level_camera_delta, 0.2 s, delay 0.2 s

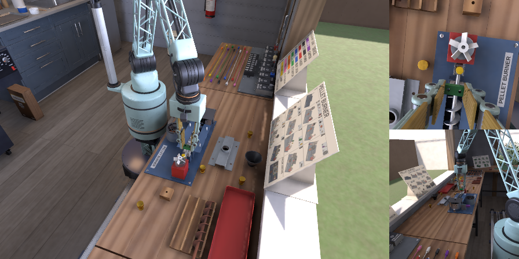R -6 704 696, 1 100 -1, -95 1 32, 35. Base. Camera 823, 2 66 75, 100 -3 0

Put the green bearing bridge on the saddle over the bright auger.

R496513507501501500466
